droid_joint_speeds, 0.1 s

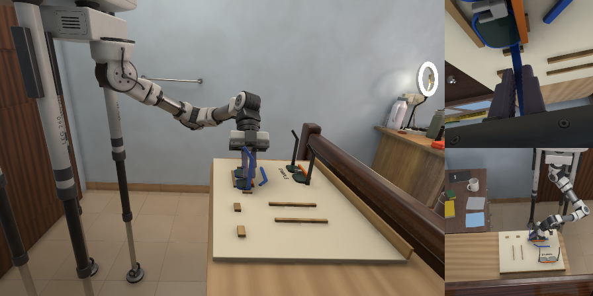R joints -52 58 78 115 98 76 -155, 703 -172 63, 10 -63 -77, 99 16 0, 10. Torso joints 662. Base. Camera 677 -741 348, -9 93 -35, 99 11 6

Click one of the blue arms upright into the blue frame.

[0.00, 0.00, 0.00, 0.00, 0.00, 0.00, 0.00, 0.75, 0.000, 0.000, 0.000, 0.00]
